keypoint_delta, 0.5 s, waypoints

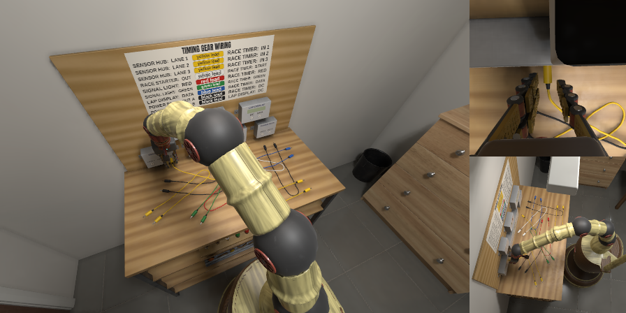R -306 697 592, -8 98 20, 92 0 38, 29. Base. Head -22 48. Camera 776, 0 74 67, 100 0 0

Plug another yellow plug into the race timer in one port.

R574467503502500503504500497 B500500500 E501500
